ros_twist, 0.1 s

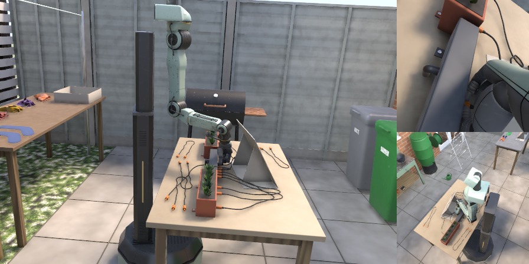R 344 -180 25, -16 -33 -93, 43 83 -36, 0, tips 18 43 127, 24 68 131, 8 54 76, -14 52 67. Base. Camera -33 -1981 803, 12 95 -30, 99 -11 5

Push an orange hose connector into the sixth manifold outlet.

twist: {linear: {x: 0.011, y: -0.002, z: 0.000}, angular: {x: 0.00, y: 0.00, z: 0.00}}
gripper: {position: 0.000}
thumb: {thumb_x: -0.007, thumb_y: -0.032, thumb_z: 0.008}
index: {index_x: -0.005, index_y: 0.037, index_z: 0.015}
middle: {middle_x: 0.000, middle_y: 0.000, middle_z: 0.000}
ring: {ring_x: 0.000, ring_y: 0.000, ring_z: 0.000}
cmd_vel: {linear: {x: 0.000, y: 0.000}, angular: {z: 0.00}}
